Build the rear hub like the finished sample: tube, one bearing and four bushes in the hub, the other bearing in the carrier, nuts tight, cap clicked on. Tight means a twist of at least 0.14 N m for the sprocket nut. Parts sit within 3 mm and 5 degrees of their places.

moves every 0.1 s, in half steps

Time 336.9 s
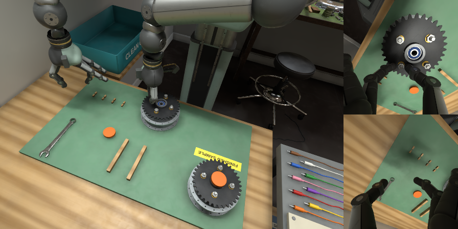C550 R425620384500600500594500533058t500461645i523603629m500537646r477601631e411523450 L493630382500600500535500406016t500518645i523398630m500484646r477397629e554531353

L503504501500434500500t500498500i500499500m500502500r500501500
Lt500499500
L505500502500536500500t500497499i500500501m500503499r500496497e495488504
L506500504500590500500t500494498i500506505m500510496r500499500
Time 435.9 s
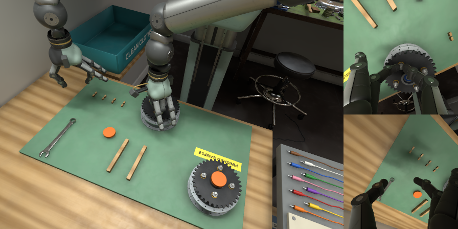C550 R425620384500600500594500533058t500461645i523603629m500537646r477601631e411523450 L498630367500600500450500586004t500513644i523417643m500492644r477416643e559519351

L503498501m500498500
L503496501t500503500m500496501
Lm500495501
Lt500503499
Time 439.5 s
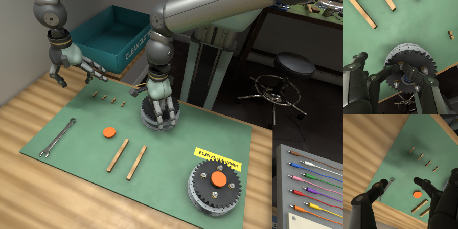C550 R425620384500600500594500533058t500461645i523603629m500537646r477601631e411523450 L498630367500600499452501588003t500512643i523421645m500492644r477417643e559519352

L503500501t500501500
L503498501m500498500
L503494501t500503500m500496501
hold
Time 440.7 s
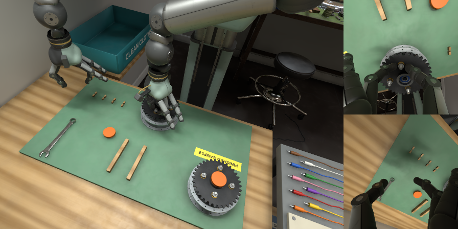C550 R425620384500600500594500533058t500461645i523603629m500537646r477601631e411523450 L498630368500600500422500563018t500519645i523400631m500483647r477400631e561523350

L504502503500420500500m500501500
L502504504500426500500m500502500e497520499
L501502502500456500500t500496500m500505500
L503502501500484500500t500496500
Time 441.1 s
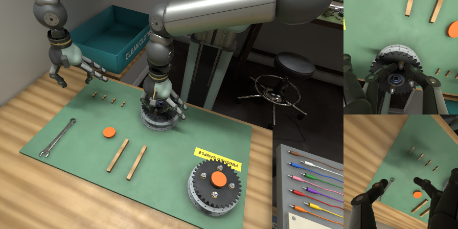C550 R425620384500600500594500533058t500461645i523603629m500537646r477601631e411523451 L498631368500600500402500518014t500517645i523398629m500485647r477398629e562526349

Lt500496500m500505500
Lt500496500m500501500
L503502501t500492497i500502502m500513495r500501501
Lt500484492i500504503m500526486r500504504
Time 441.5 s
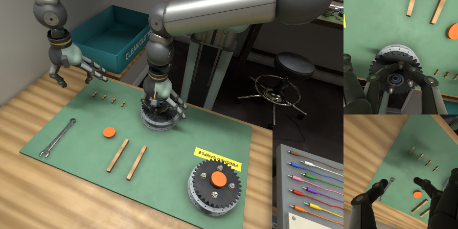C550 R425620384500600500594500533058t500461645i523603629m500537646r477601631e411523450 L498631368500600500401500517008t500514645i523399630m500488646r477398630e562526349

Lt500477487i500506505m500535477r500507506
Li500506505m500534479r500507506
Lt500482491i500506505m500528484r500507505
Lt500481490i500507505m500529483r500506505
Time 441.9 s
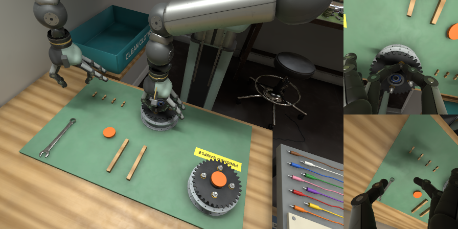C550 R425620384500600500594500533058t500461645i523603629m500537646r477601631e411523450 L498630368500600500401500517002t500511643i523406636m500492644r477407637e562526349

Li500507504m500530482r500505504
L503504501500506500500t500480490i500507504r500506504
L503506501500534500500i500507504r500503502
L503506501501564502500i500506504
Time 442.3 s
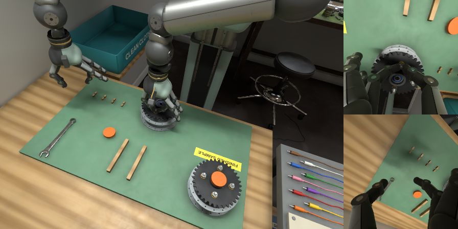C550 R425620384500600500594500533058t500461645i523603629m500537646r477601631e411523450 L498630368501600500405501532002t500511643i523414641m500492644r477414642e561525349

L503508501501578502500i500506503
L503510501501580502500i500507503
L500508500501580502500
L500508500500576500500
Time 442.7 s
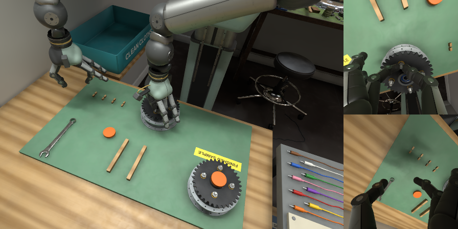C550 R425620384500600500594500533058t500461645i523603629m500537646r477601631e411523450 L498630368501600500437500578002t500511643i523421644m500492645r477414642e560521351

L500510500501550502500
L500508500501520502500t500481490m500531481r500496497
Lt500487494i500494498m500523488r500493495
L500506500t500499499i500485492m500505497r500492494
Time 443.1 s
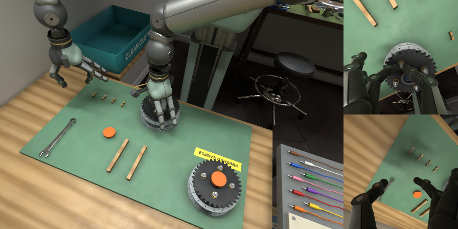C550 R425620384500600500594500533058t500461645i523603629m500537646r477601631e411523450 L498630368501600500449500586002t500511643i523418643m500491645r477413641e559519352

L500504500t500508502i500479487m500492502r500487490
L499500498t500509502i500482487m500490502
L500496500t500509502m500489503
L503494501t500506501
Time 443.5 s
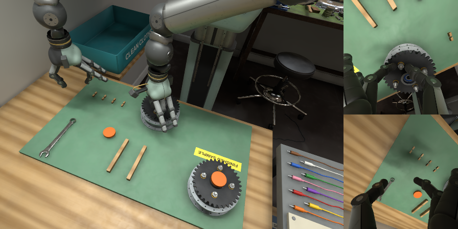C550 R425621384500600500594499533058t500461645i523603629m500537646r477601631e411523450 L498630368500600500449500586020t500519645i523399630m500482647r477406636e559519352

Lt500502500m500498500r500495496
Lm500501500
Lt500499500
Lr500496497
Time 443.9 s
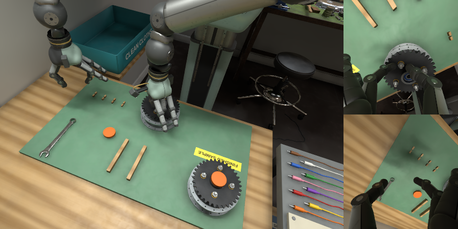C550 R425620384500600500594500533058t500461645i523603629m500537646r477601631e411523451 L498630368500600500450500586021t500520645i523397629m500482647r477403634e559518352

R504500500 L503496501r500496497
R514506491 L503484501r500496496
R525512479498498501500 L508470498500496500500r500496497
R544522458498496501500 L530466488500482500500r500496496
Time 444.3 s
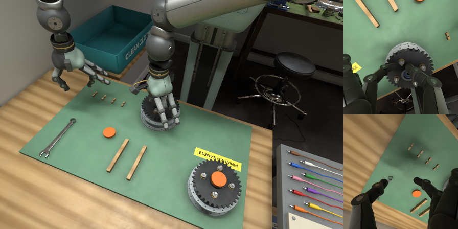C550 R428623381500600500594500534058t500461645i523603629m500537646r477601631e412523447 L499626367500600500447500585020t500520645i523397629m500482647r477400631e561516352

R561532443500496500500 L555470476500468500500
R572538434e530502401 L572480465500456500500r500498498
R575540430500496500500 L581490461500450500500
R573540431 L582496462500448500500
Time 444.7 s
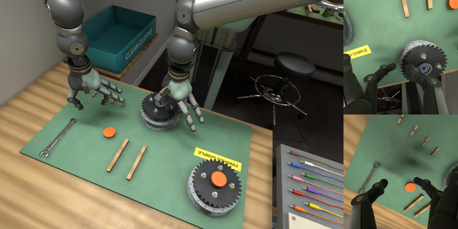C550 R443631366500600501593500536058t500461645i523603629m500537646r477601631e417524428 L514622359500600500422500563020t500520645i523397629m500482647r477397629e575514345

R571540432498496501500 L580496463500448500500
R565538437498496501500 L579494462500448500500
R558534445 L581494461500448500500
R538530468499498498500 L580494463500450500500
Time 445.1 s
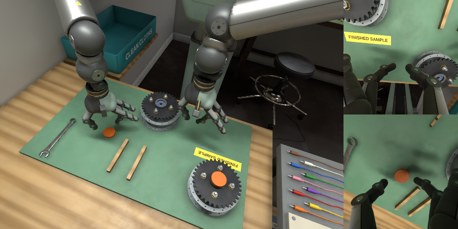C550 R455639353500600500592500538058t500461645i523603629m500537646r477601631e427530411 L531621350499600500404499528020t500520645i523397629m500482647r477397629e593515339

R518526487 L582494462499448498500
R504514498 L579494462501448497500e576500496
L579494462500448500500
L579496462500450500500
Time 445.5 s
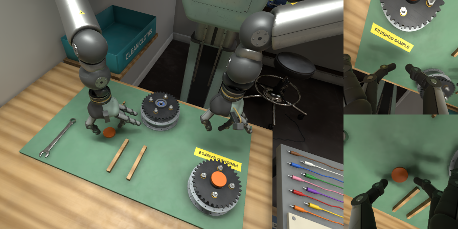C550 R456642352500600500592500539058t500461645i523603629m500537646r477601631e429532408 L548620342499600500401499490020t500520645i523397629m500482647r477397629e612515338

L578496464500452500500
L576496463499452498500
L568496467499456498500
L550496476500468500500
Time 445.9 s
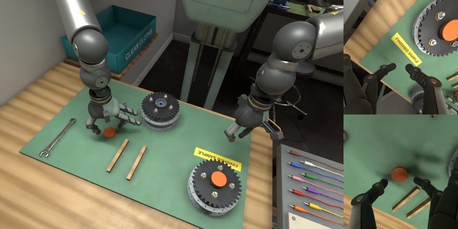C550 R456642352500600500592500539058t500461645i523603629m500537646r477601631e429532408 L563620334500600500410500457020t500520645i523397629m500482647r477397629e628517340

L531496485500478500500
L513498496
hold
hold
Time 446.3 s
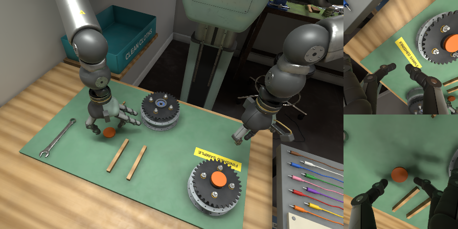C550 R456642352500600500592500539058t500461645i523603629m500537646r477601631e428532408 L566620332500600500413500451020t500520645i523397629m500482647r477397629e633518341

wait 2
L501498502
hold
L498498501
hold
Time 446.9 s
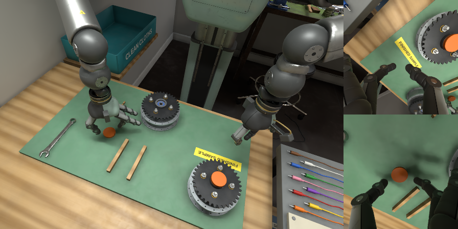C550 R456642352500600500592500539058t500461645i523603629m500537646r477601631e429532408 L566620332500600500413500451020t500520645i523397629m500482647r477397629e632518341

hold
hold
R498510505e503502496
R497524508t500502500m500498500r500502498e504508494 Le496494500
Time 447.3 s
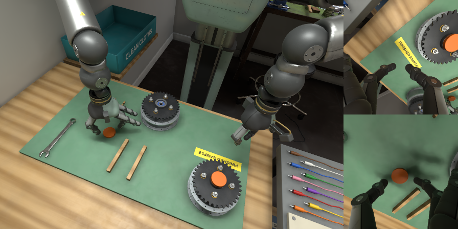C550 R456644352500600500592500539058t500461645i523603629m500537646r477601631e429532408 L566620332500600500413500451020t500520645i523397629m500482647r477397629e632518341

R498530505t500505500m500495500
R499528503
R501516502t500505500m500495500r500502498
Rt500505500m500495500
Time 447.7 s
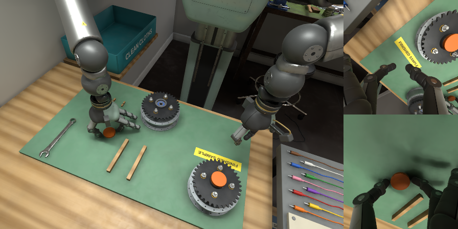C550 R456649353500600500592500539048t500466645i523603629m500532646r477600631e429535407 L566620332500600500413500451020t500520645i523397629m500482647r477397629e632517342

Rt500505500m500495500
Rt500505500m500495500
Rt500506500m500495500
Rt500501500m500499500
Rt500510497i500497503m500485496r500501499
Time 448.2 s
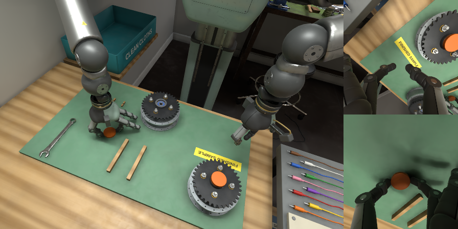C550 R456649353500600500592500539041t500469645i523603629m500528647r477600632e429535407 L566620332500600500413500451020t500520645i523397629m500482647r477397629e632517342

Rt500519493i500494505m500471489r500498502
Rt500526490i500494505m500463483r500495504
Ri500494505r500493505
Rt500525491i500494505m500462483r500493505
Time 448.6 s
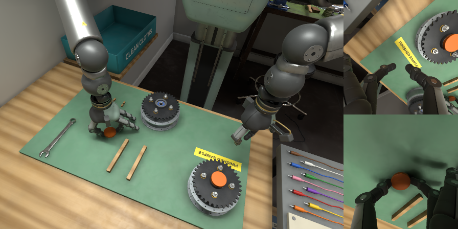C550 R456649353500600500592500539037t500472644i523596635m500527646r477593637e429535407 L566620332500600500413500451020t500520645i523397629m500482647r477397629e632517342

Ri500494505r500493505
Ri500494504r500493504
hold
Ri500497502r500496502
Ri500495503r500495503
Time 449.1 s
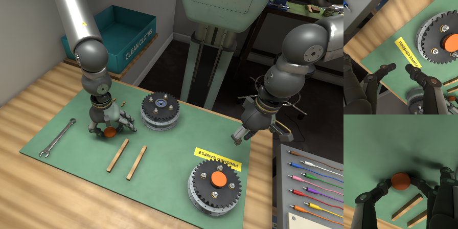C550 R456649353500600500592500539037t500472644i523589640m500527646r477585642e429535407 L566620332500600500413500451020t500520645i523397629m500482647r477397629e632517342

Rr500494503
hold
R499498503
Ri500498501m500462482r500497501
hold
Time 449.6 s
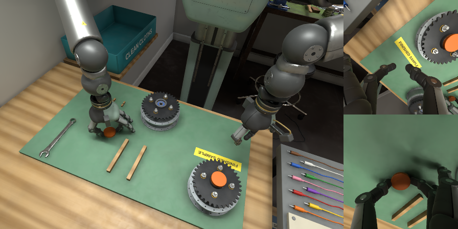C550 R456649353500600500592500539037t500472644i523584643m500526646r477578645e429535407 L566620332500600500413500451020t500520645i523397629m500482647r477397629e632517342

hold
R499484503i500498501
R499466503
R501442502
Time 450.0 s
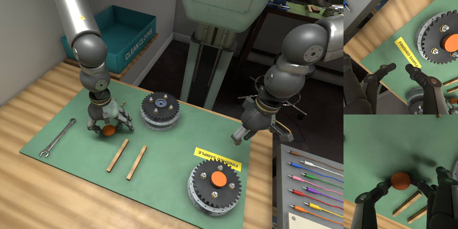C550 R455644353500600500592500539037t500472644i523582643m500526646r477577645e428533408 L566620332500600500413500451020t500520645i523397629m500482647r477397629e632517342

R502426504
R510418506
R522424514
R544434526e503464505
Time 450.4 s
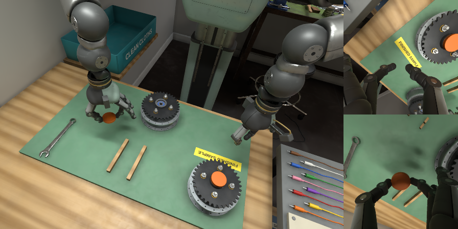C550 R459628354500600500592500539037t500472644i523582644m500526646r477577645e427525412 L566620332500600500413500451020t500520645i523397629m500482647r477397629e632517342

R564452536501502502500e509470496 L501498502
R582474545e512484488
R589492550e518498478
R592500551e522502472
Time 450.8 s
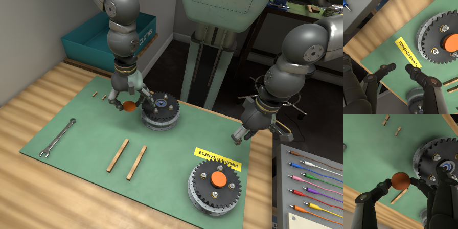C550 R476623364499600500593501538037t500472644i523582644m500526646r477577645e429521410 L566620332500600500413500451020t500520645i523397629m500482647r477397629e632517342

R592500551502502499500e526502467
R591500549e531504463
R589502550500502500500e535508458
R575502544e535506463
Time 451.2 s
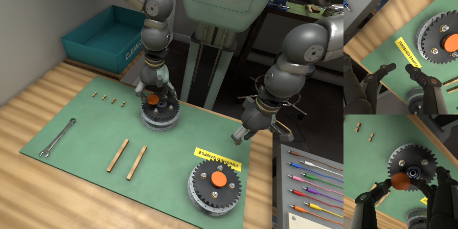C550 R496624374499600500593501537037t500472644i523582644m500526646r477577645e436521402 L566620332500600500413500451020t500520645i523397629m500482647r477397629e632517341

R556504533e526506472
R531510518501500497500e514510484
R513514509
R502510504
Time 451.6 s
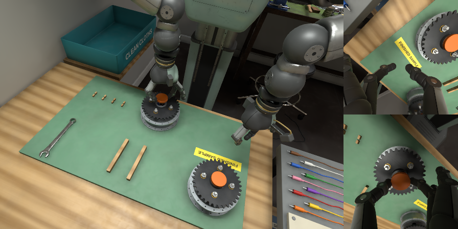C550 R502626377500600500593500536037t500472644i523582644m500526646r477577645e440523398 L566620332500600500413500451020t500520645i523397629m500482647r477397629e632517341

hold
hold
R499498503
hold
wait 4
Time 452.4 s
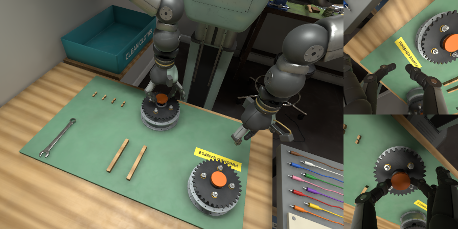C550 R501626377500600500593500537037t500472644i523582644m500526646r477577645e440523398 L566620332500600500413500451020t500520645i523397629m500482647r477397629e632517341

R497504499497500499500
R496510497496502495500
R497512499
R498512501499500498500
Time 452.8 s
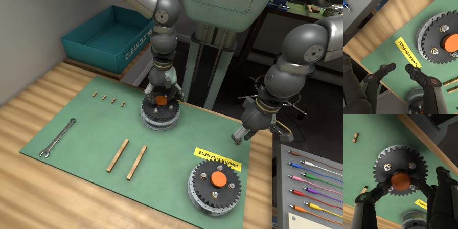C550 R501628376502600498593499536037t500472644i523582644m500526646r477577645e438525399 L566620332500600500413500451020t500520645i523397629m500482647r477397629e632517341

R501512502
R501508502
R501504502
R499502503
hold
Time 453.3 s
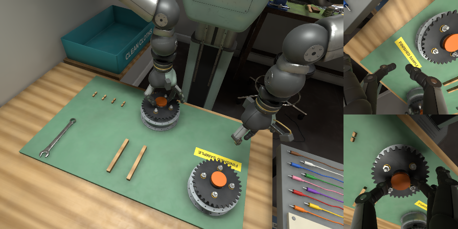C550 R501630376502600498593499536037t500472644i523582644m500526646r477577645e438526399 L566620332500600500413500451020t500520645i523397629m500482647r477397629e632517341

hold
R499500503t500513497i500499500m500479494
R499498503t500501500i500499500m500499500
R499490503502500504500t500499500i500501500m500501500
R502484504503500505500i500501500
R504480503t500499500m500499500
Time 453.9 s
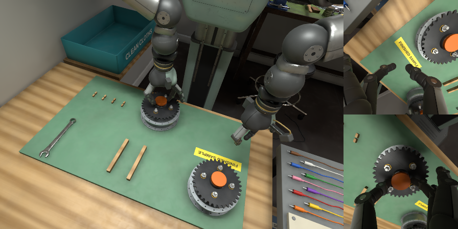C550 R501628376500600499593500536041t500470645i523583643m500529647r477577645e439525398 L566620332500600500413500451020t500520645i523397629m500482647r477397629e632517341

R502480504t500502500i500520486m500496499r500525484
R499484503t500510498i500516489m500485496r500521487
R498490501t500517495i500506495m500475492r500510494
Rt500519494i500496503m500473490r500494504
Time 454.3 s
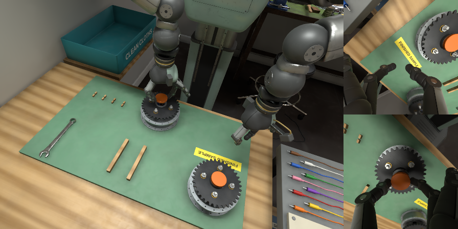C550 R501625376500600500593500536038t500471645i523596635m500527646r477596634e439523398 L566620332500600500413500451020t500520645i523397629m500482647r477397629e632517341

R501498502t500517495i500493505m500476492r500493504
Rt500519495i500493504m500474491r500493504
Rt500524491i500493504m500465485r500493504
Rt500525491i500493504m500464484r500495503
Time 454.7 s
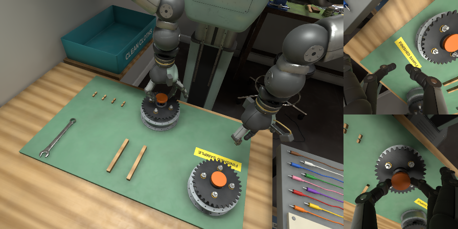C550 R501625376500600500593500536037t500472644i523587640m500527646r477587640e440523398 L566620332500600500413500451020t500520645i523397629m500482647r477397629e632517341

R499504503i500493504m500463484r500495503
R499510503t500525491i500493504r500495503
R499514503r500495503
R501516502i500497501r500495502
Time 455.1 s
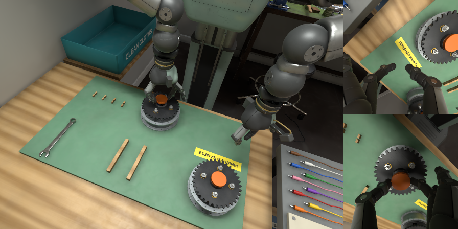C550 R501627376500600500593500536037t500472644i523580645m500527646r477581644e440524398 L566620332500600500413500451020t500520645i523397629m500482647r477397629e632517341

R501516502
R501516502
R499512503
R500512504
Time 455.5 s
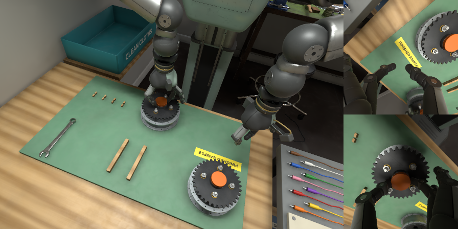C550 R501630376500600499593500536037t500472644i523578645m500527646r477577645e440526397 L566620332500600500413500451020t500520645i523397629m500482647r477397629e632517341

R500512504
R499514503
hold
R502512504
hold
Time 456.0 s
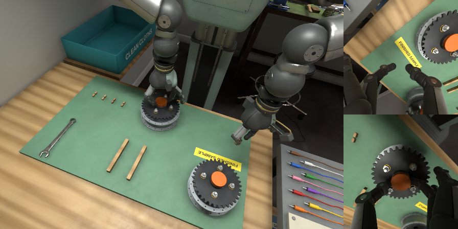C550 R501630376500600499593500536036t500472644i523578645m500526645r477577645e440527397 L566620332500600500413500451020t500520645i523397629m500482647r477397629e632517341

hold
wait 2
R500500504
R500488504e503486501
R502480504
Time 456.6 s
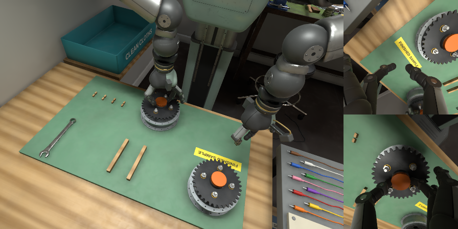C550 R501630376500600500593500536037t500472644i523578645m500527646r477577645e440526397 L566620332500600500413500451020t500520645i523397629m500482647r477397629e632517341

R502472504
R501472502
R499482503t500518494i500499500m500472490
Rt500506499i500499500m500490498
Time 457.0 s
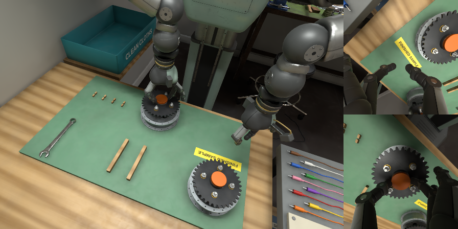C550 R501626376500600500593500536037t500472644i523578645m500527646r477577645e440523398 L566620332500600500413500451020t500520645i523397629m500482647r477397629e632517342

R500492500t500499500i500501500m500499500
Ri500501500m500500499
Rt500498500i500504499m500502500r500503499
R500500504t500495500i500513493m500506500r500512494
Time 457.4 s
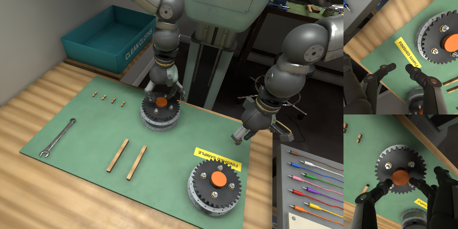C550 R501625376500600499593500536038t500472644i523579644m500527646r477578644e440523398 L566620332500600500413500451020t500520645i523397629m500482647r477397629e632517342

Rt500495500i500515491r500518490
Ri500513491
Ri500512491r500511492
R499502503i500509493r500509493
